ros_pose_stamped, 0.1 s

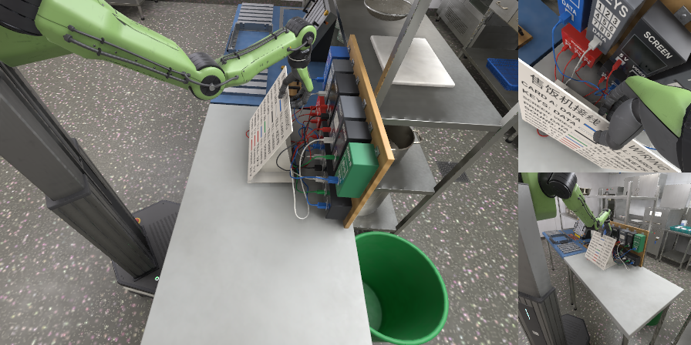R 611 -178 1077, -44 26 -86, 76 -41 -51, 27, tips 15 25 124, 23 67 125, 5 66 125, -12 66 121. Base. Camera 135 -752 1628, 33 51 -79, 85 -52 2
pose: {position: {x: 0.6115, y: -0.1780, z: 1.0772}, orientation: {x: -0.831, y: -0.491, z: 0.127, w: 0.230}}
gripper: {position: 0.0268}
thumb: {thumb_x: 0.0152, thumb_y: 0.0249, thumb_z: 0.1239}
index: {index_x: 0.0230, index_y: 0.0672, index_z: 0.1253}
middle: {middle_x: 0.0046, middle_y: 0.0663, middle_z: 0.1247}
ring: {ring_x: -0.0121, ring_y: 0.0660, ring_z: 0.1212}
base: {forward: 0.0000, left: 0.0000, turn_left: 0.000}

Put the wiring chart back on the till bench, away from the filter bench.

pose: {position: {x: 0.6124, y: -0.1786, z: 1.0780}, orientation: {x: -0.831, y: -0.491, z: 0.127, w: 0.230}}
gripper: {position: 0.0308}
thumb: {thumb_x: 0.0152, thumb_y: 0.0229, thumb_z: 0.1239}
index: {index_x: 0.0210, index_y: 0.0702, index_z: 0.1253}
middle: {middle_x: 0.0036, middle_y: 0.0703, middle_z: 0.1247}
ring: {ring_x: -0.0121, ring_y: 0.0710, ring_z: 0.1212}
